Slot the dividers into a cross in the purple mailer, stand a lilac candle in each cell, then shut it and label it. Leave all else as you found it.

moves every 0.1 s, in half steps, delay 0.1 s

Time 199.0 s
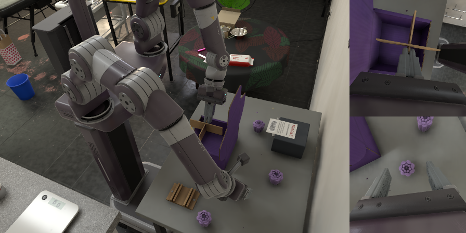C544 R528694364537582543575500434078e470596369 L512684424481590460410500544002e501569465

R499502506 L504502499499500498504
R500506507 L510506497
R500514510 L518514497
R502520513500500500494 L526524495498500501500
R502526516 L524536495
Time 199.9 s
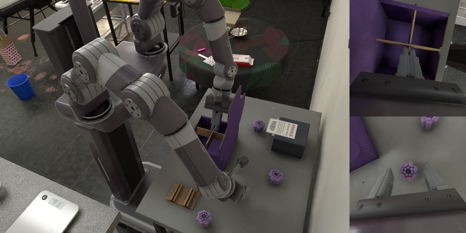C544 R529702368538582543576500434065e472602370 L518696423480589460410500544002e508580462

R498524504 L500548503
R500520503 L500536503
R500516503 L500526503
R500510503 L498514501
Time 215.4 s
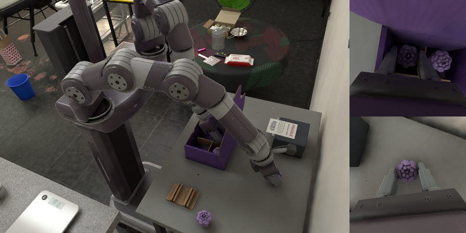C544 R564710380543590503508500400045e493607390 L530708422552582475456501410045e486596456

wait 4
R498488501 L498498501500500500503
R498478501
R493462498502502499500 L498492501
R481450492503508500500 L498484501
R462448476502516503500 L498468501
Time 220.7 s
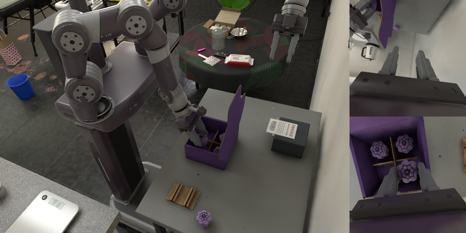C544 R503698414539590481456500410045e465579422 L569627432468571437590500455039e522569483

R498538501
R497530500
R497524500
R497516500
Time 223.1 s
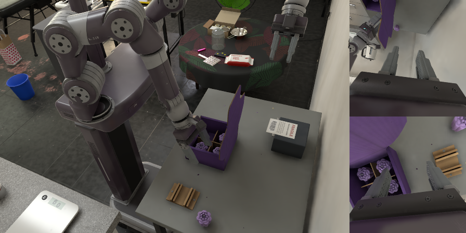C544 R502691391534590474439501420078e461572409 L569627432468571437590500455039e522569483

R484514379497528500500
R484514382497528500500
R484512385498526501500
R485510394498524501500
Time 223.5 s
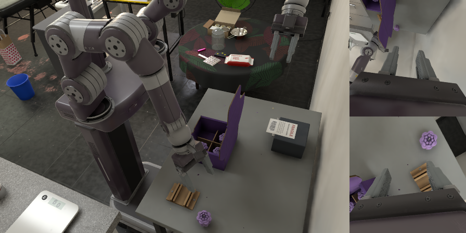C544 R500694366528590468425500434078e461576395 L569627432468571437590500455039e522569483

R486510415497520500500
R491506442497514500500
R494502469497508500500
R496500488
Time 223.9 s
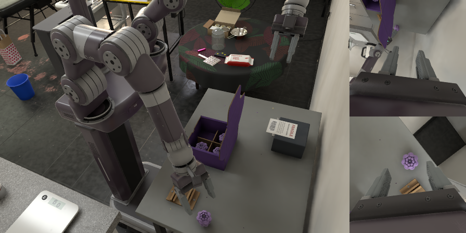C544 R498696350524590465417500444078e462579385 L569627431468571437590500455039e522569483

hold
hold
hold
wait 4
R500502497
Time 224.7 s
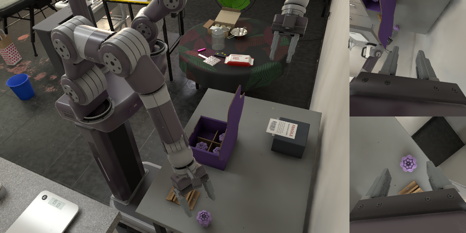C544 R498696349524590464417500444078e462580384 L569627432468571437590500455039e522569483

R502510493500500500483
R505522486
R506530485
R504532489500502497500e514532485
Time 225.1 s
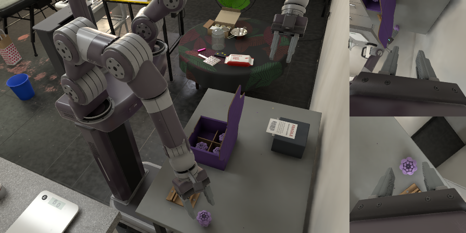C544 R499700347524590464417499444061e464582382 L569627432468571437590500455039e522569483

R501534494e512532489 Le500502497
R500532497
R500528500
R498520501
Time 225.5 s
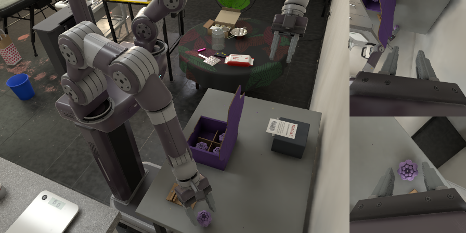C544 R500707346524590464416500445061e466589380 L569627432468571437590500455039e522569483

R498512501
hold
hold
hold
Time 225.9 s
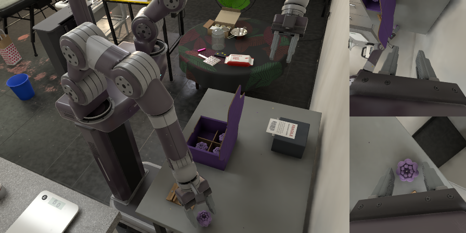C544 R500710346524590464416500445061e467592380 L569627432468571437590500455039e522569483

R498498501500500500492
hold
hold
hold
R497498500500498500490
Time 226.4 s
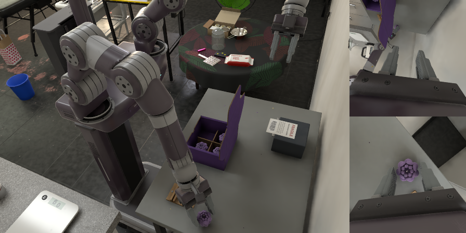C544 R500710346524590464416500445053e467592380 L569627432468571437590500455039e522569483

hold
hold
hold
R498490501
R498480501
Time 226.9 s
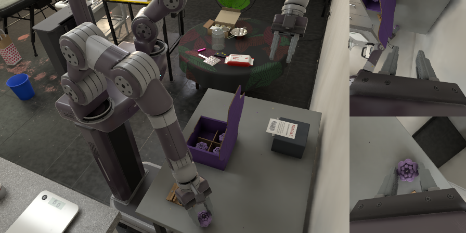C544 R500710346524590464417500444045e466592379 L569627432468571437590500455039e522569483

R498464507
R496452518500498500500
R495448544500492500500
R494452569500486500500
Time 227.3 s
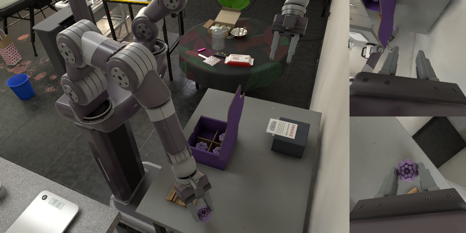C544 R500703347525590464417500444045e465586381 L569627431468571437589500455039e522569483

R493458590500482500500
R492462606500480500500
R492464613500480500500
R495466614500480500500
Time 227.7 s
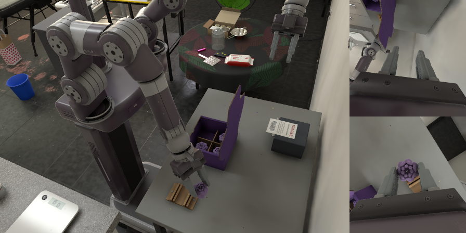C544 R498694365529590467425500434045e461576393 L569627432468571437589500455039e522569483

R501468612503478500500
R508474614503478500500
R516484615503480500500
R528490617502480499500
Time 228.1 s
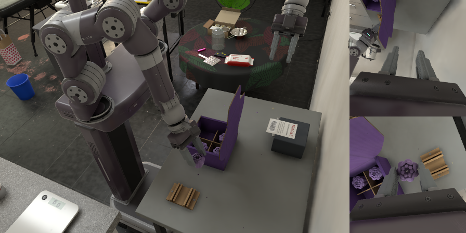C544 R498687388534590471435500424045e458569407 L569627432468571437589500455039e522569483

R534494619500480500500
R534496619501480502500
R534498612503480500500
R530498600503482500500
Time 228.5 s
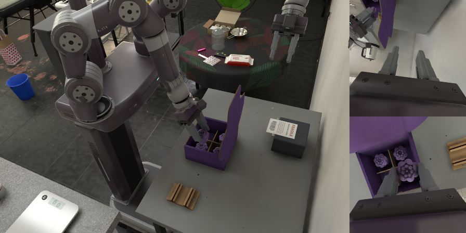C544 R505686413537590475446499416045e463568422 L569627432468571437590500455039e522569483

R524498575502488499500
R514498549502492499500
R506498525
hold
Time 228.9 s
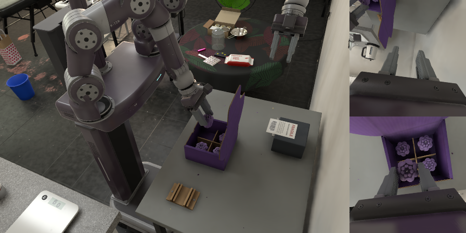C544 R510686429539590479455499411045e465569432 L569627432468571437590500455039e522569483

hold
hold
hold
hold
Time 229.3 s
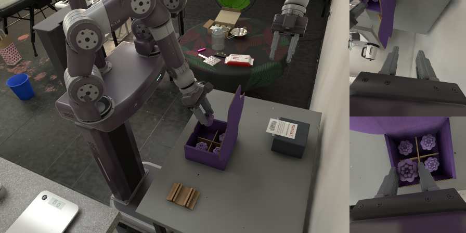C544 R510686430539590480455500411045e466569432 L569627432468571437590500455039e522569483

R497504500500498500500
R499512498
R499526498501496502500
R500540500
R500550500
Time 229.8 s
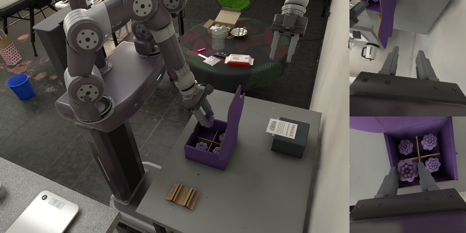C544 R511689430539590481457499410045e467571432 L569627432468571437590500455039e522569483

R497554500
R494548499502498499500
R496538501
R497524500
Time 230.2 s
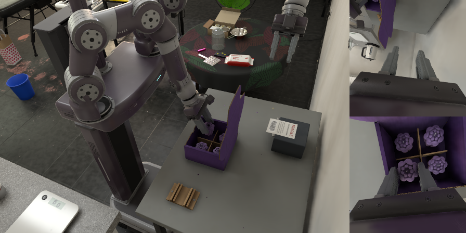C544 R511700430539590482458500409045e470581433 L569627432468571437590500455039e522569483

R497512500
R498504501
R498502501
R498506501
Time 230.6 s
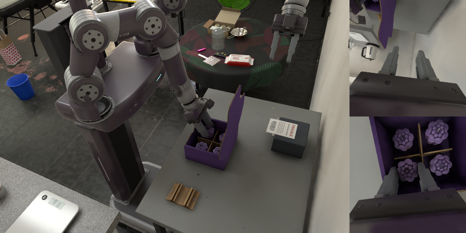C544 R511704430539590482458500409045e471585434 L569627432468571437590500455039e522569483

R497510500
R497514500e511514504
R497516500
R499514498
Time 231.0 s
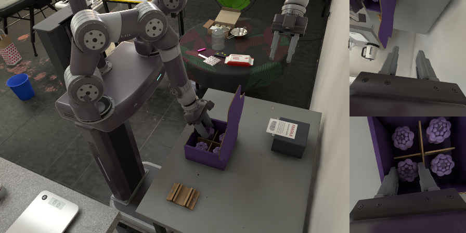C544 R511706431539590482458500409045e472587434 L569627432468571437590500455039e522569483

R497510500
hold
hold
hold
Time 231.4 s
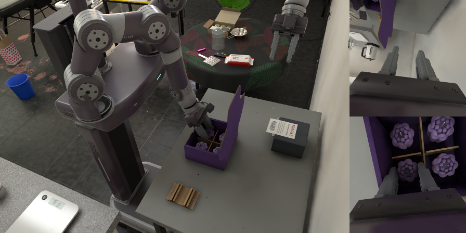C544 R511709431539590482458500409045e473589435 L569627432468571437590500455039e523569483

R497498500500500500504
hold
R499496498
R499492498
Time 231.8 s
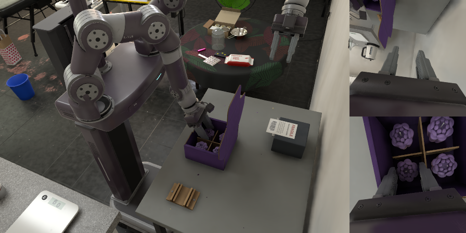C544 R511709431539590482458500409049e473589435 L569627432468571437590500455039e523569483

R496478498
R496462498
R498446497
R496432495500502500500
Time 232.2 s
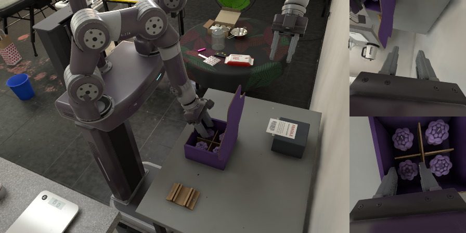C544 R511703430539590482458500409049e472585434 L569627432468571437589500455039e523569483

R492426486504508502500
R488424474511516502500
R482426456521528502500
R473432438534544502500
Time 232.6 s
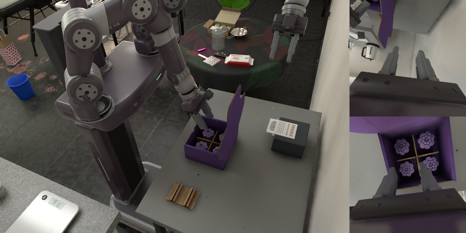C544 R509687427537592485451505413049e466571429 L569627432468571437589500455039e523569483

R467438422542556503500
R465440414548564501500
R466444415551566502491
R466446418551568502500
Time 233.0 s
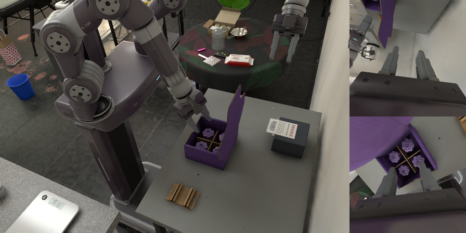C544 R503674411533594501421528446049e455559413 L569627432468571437589500455039e523569483

R472446419551568502500
R480448423554566502500
R499446428554560502500
R521442432555552504500e494494445
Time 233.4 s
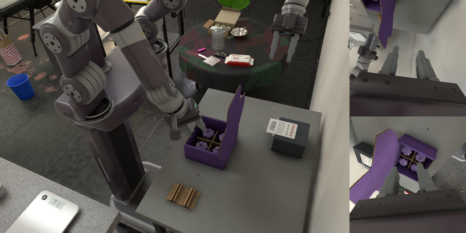C544 R499662395537590521407537503040e447550399 L569627432468571437590500455039e523569483

R543438438554542505500e506508448
R560434443551532504500e522514446 Le502502499
R570432447545522506500
R575432446540514507500
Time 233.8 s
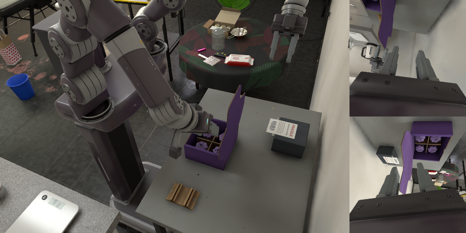C544 R510649382543580542412525541040e449550388 L569627432468571437590500455039e522569483

R573430448534506509500
R572432449527500510500
R564436452518496511500
R558444457513496510500
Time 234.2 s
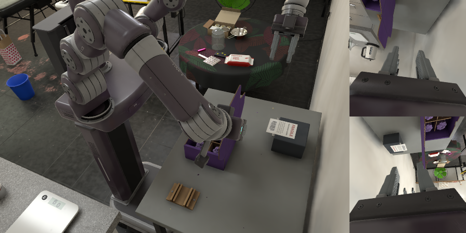C544 R526634371538572558412508547040e457557378 L569627431469571437590500456039e522569483

R546456465509496508500
R532470476505496506500
R518482487
hold
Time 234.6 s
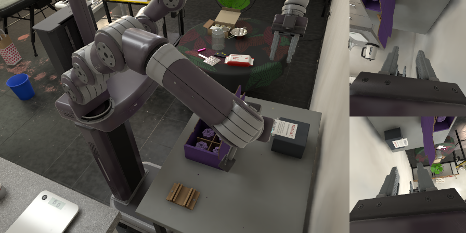C544 R535626364531571563410500544040e466567371 L569627431468571437590500455039e522569483

hold
hold
R498498501
B496500500
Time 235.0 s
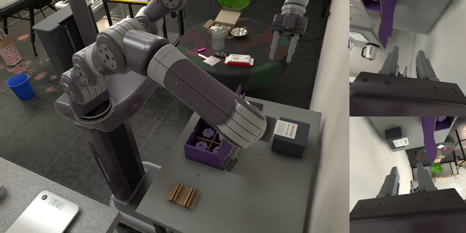C544 R536626364531571563410500545040e466568371 L569627432468571437590500455039e522569483

B483499502
B467499503
B455498504
B451498504
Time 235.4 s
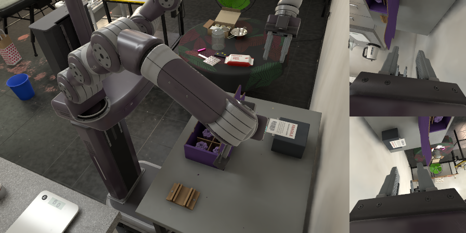C544 R529626368531571564410499544040e460568374 L562628436468571437590501456039e515568486

B454498504
B467499503
L514508492 B484500502
hold
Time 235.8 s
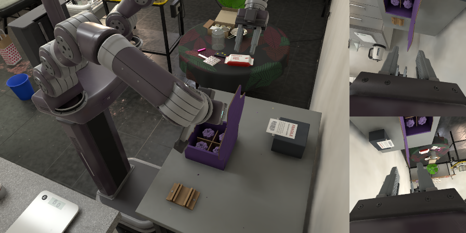C544 R511625378531571563410501543040e445568381 L543626446470571436590500457039e499569495

hold
hold
hold
hold
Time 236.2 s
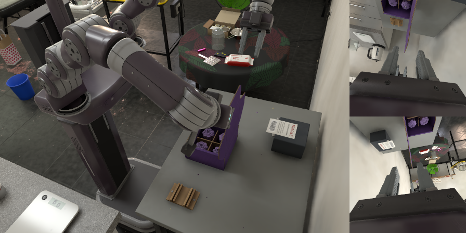C544 R515627376530571564410499543040e444569382 L547628444469571436590501457039e498569495

hold
hold
hold
hold
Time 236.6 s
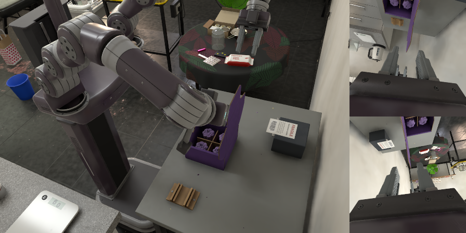C544 R513626377530571564410500543040e444568382 L545627445469571436590500457039e498569495

hold
R494502502 L494502502
R494512502e503520498 L495514504e502520499
R498528501e503536498 L498528501e502536499
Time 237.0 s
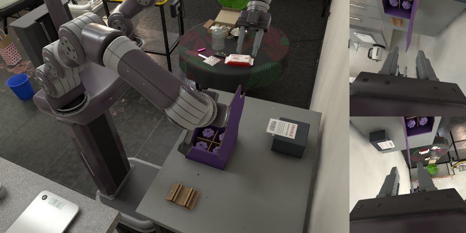C544 R513626377530571564410500543040e444568382 L545628445470571436590500457039e498569495

R500540500e503546498 L500540500e503546498
R500548500e503546498 L500548500e504546499
R497548502e503546498 L497548502e504546499
R495542504e502544499 L496540501e502544499
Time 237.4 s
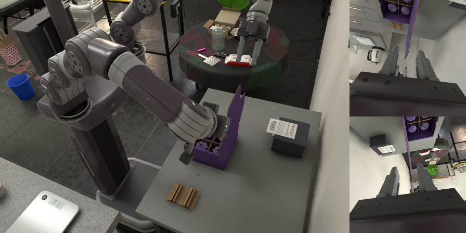C544 R514636377530571564410500543040e444576382 L546638445469571436590500457039e498577495

R495538504e502544499 L496536501e502544499
R497538502e503546498 L497538502e502546499
R498542501e503548498 L498544501e504548499
R498544501e503548498 L498544501e503546498
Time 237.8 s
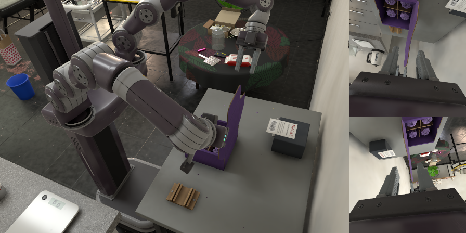C544 R513645377530571564410500543040e444585382 L545646445469571436590500457039e498586495

R498540501e503546498 L498540501e502544499
R498536501e502544499 L497536502e502544499
R498538501e502544499 L496538501e502546499
R497540502e502546499 L497540500e502546499
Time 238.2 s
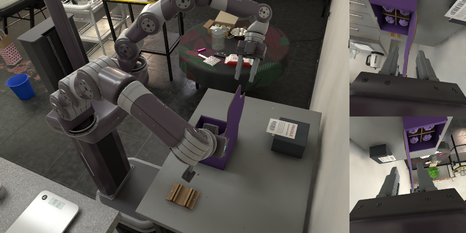C544 R514654377530571564410500543040e444594382 L545655445469571436590500457039e498595495

R498540501e502546499 L498540501e503546498
R498534501e502544499 L498534501e502544499
R497522500e500538500 L498522501e500536500
R496508501 Le502522499
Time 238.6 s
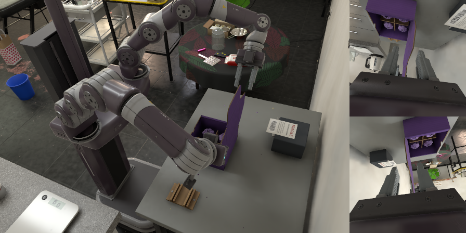C544 R514663377530571564410500543040e444603382 L546664445469571436590500457039e498604495

hold
hold
hold
hold
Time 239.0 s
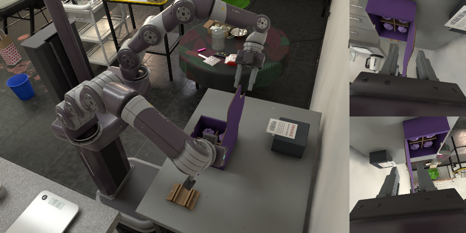C544 R513663377530571564410500543040e444606382 L545664445469571436590500457039e498606495

R501502504 L502502499
R504504509 L503504498500500500497
R508508517 L505506494
R510512523502502499497 L506510488499500498497
R512516526 L501516484
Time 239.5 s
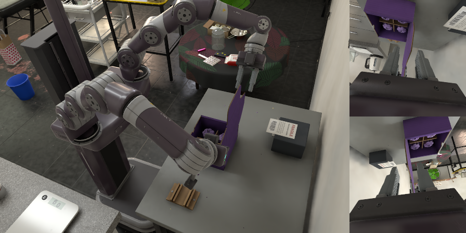C544 R515664379530571564410500543040e445606383 L547665444469571436590500457036e499608495

R512520526500500500497 L495518484500502500497
R510522523 L492518483
R507520520500500500497 L491516484500500500497
R505514516 L492512489
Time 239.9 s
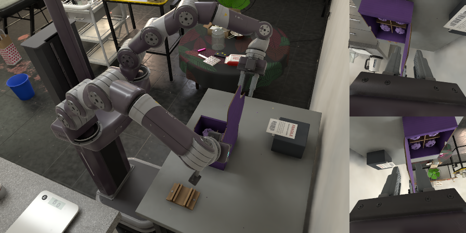C544 R517668384531571564410500543034e446606385 L547669440469571437590500456030e500610492

R503508510499500498497 L494506495499500498497
L496502498
R498500501500500500497 L497500500500500500497
hold
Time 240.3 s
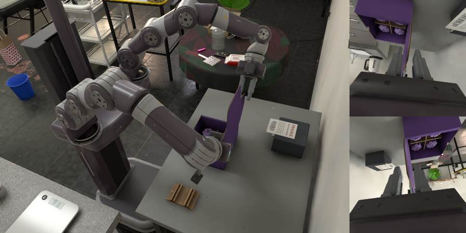C544 R519671386531571564410500544028e447606386 L546671438469571436590500456024e500610492

R497498500500500500497 L498500501500500500497
hold
R497498502500500500497 L497498502500500500497
hold
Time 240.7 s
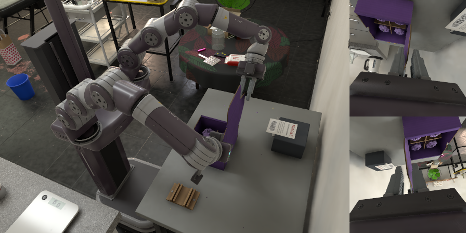C544 R519671386531571564410500543022e447606386 L546671438469571436590500456018e500610492

R498498501500500500497 L498498501500500500497
hold
R498500501500500500497 L497498500500500500497
hold
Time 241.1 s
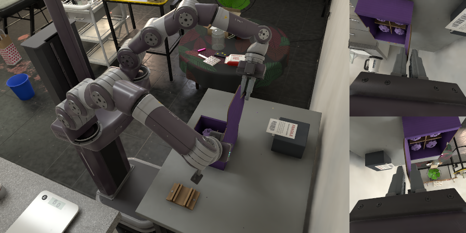C544 R519671386531571564410500543016e447607386 L546671438469571436590500456012e500610492

R498498501499500498497 L497498500500500500497
L498498501
R496498501500500500497 L498498501500500500497
hold
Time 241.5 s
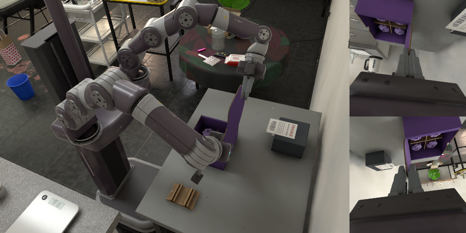C544 R519671386531571563410501543010e447606386 L546671438469571436590500456003e500610491

R498498501500500500497
L497500502499500498507
hold
hold
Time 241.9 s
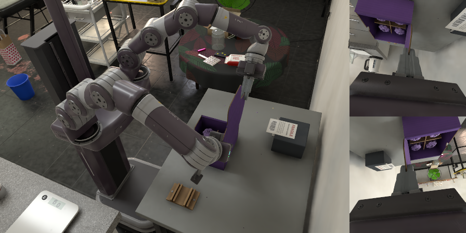C544 R518671386531571564410500543002e447606386 L546671438469571436590500456002e500610492

hold
R495498504499506498507 L496498501502494499500
R491498504498514497500 L490498503502486496500
R484498509496524495500 L485500506501476494500
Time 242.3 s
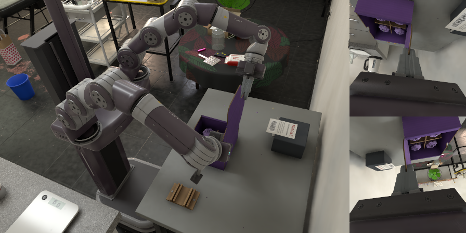C544 R518671386532571563411500545002e447606386 L546671438470571436590499457002e499609492

R480498513494530495500 L479500508502472493500
R479498516492532496500 L476500508504468492500
R481498514493534498500 L476500505502466493500
R482500516495536496500 L476500505502466493500
